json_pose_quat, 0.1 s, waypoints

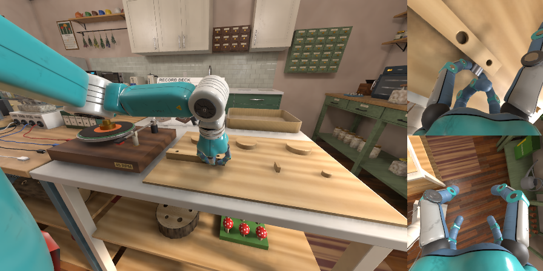R 440 -391 321, 47 -12 -87, -48 -87 -13, 76, tips 0 -45 123, 44 0 123, 0 44 123, -45 0 123. L 435 261 32, 35 17 -92, 82 42 39, 72, tips 0 103 102, 17 0 124, 0 17 79, -17 0 124. Base. Head 40 23. Camera 147 60 267, 70 59 -39, 65 -76 0
{"right": {"position": [0.440, -0.391, 0.321], "rotation": [0.003, -0.933, 0.256, -0.251], "gripper": 0.076, "thumb": [0.000, -0.045, 0.123], "index": [0.044, 0.000, 0.123], "middle": [0.000, 0.044, 0.123], "ring": [-0.045, 0.000, 0.123]}, "left": {"position": [0.435, 0.261, 0.032], "rotation": [0.106, 0.511, 0.836, 0.167], "gripper": 0.072, "thumb": [0.000, 0.103, 0.102], "index": [0.017, 0.000, 0.124], "middle": [0.000, 0.017, 0.079], "ring": [-0.017, 0.000, 0.124]}, "base": [0.000, 0.000, 0.000], "head": [0.701, 0.405]}

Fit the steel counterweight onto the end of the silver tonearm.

{"right": {"position": [0.441, -0.390, 0.321], "rotation": [0.007, -0.934, 0.254, -0.250], "gripper": 0.075, "index": [0.045, 0.000, 0.123]}, "left": {"position": [0.435, 0.265, 0.096], "rotation": [0.107, 0.515, 0.834, 0.167], "gripper": 0.071, "index": [0.010, 0.000, 0.121], "ring": [-0.010, 0.000, 0.121]}, "base": [0.000, 0.000, 0.001], "head": [0.684, 0.405]}
